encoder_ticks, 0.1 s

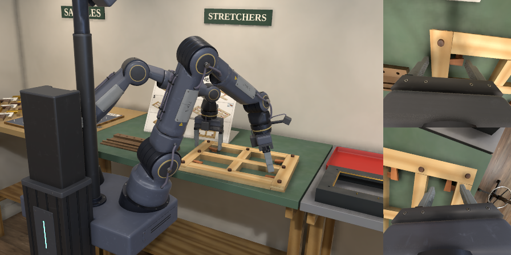R joints 26 2 -3 112 -37 49 57, 341 -470 60, 9 -26 -96, -92 -39 2, 62. L joints -50 64 -16 58 -1 73 47, 482 -162 26, 0 0 -100, 9 -100 0, 91. Torso joints 453. Base. Camera -840 -816 560, 83 46 -30, 49 -87 2
2342,2068,2009,3318,1629,2607,2699,62,1480,2775,1864,2707,2038,2874,2577,91,453,0,0,2048

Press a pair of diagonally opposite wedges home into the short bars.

2373,2072,1993,3288,1735,2601,2400,94,1481,2774,1864,2706,2038,2874,2577,91,453,0,0,2048
